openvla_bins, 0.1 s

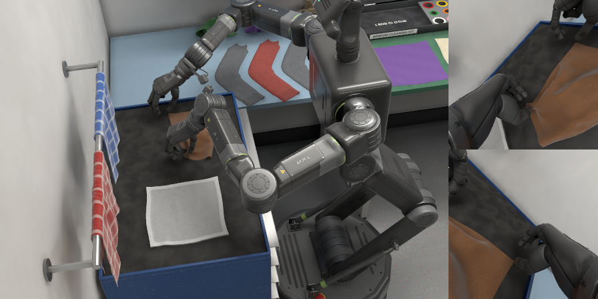R -203 -136 1957, -16 75 64, -91 14 -40, 25, tips 15 27 124, 23 67 125, 7 67 125, -10 40 66, -22 39 59. L -126 1 1813, 8 69 72, 99 0 -12, 25, tips 15 -27 124, 21 -67 126, 4 -67 126, -13 -68 122, -27 -69 109. Base. Camera 2286, -6 -69 -72

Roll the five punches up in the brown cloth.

129 125 125 128 129 127 67 128 128 128 128 128 128 128 128 128 128 128 128 128 128 128 126 126 124 128 128 128 68 128 128 128 128 128 128 128 128 128 128 128 128 128 128 128 128 128 128
